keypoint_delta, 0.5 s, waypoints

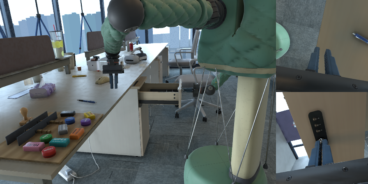R 369 535 1730, -98 0 21, 0 100 0, 4. L -152 310 1138, -3 98 -17, -98 0 20, 14. Base. Camera 1140, -2 29 96, 100 5 0

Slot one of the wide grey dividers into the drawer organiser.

R501500499499504502499495502 L391481334496496488496497487 B500500500
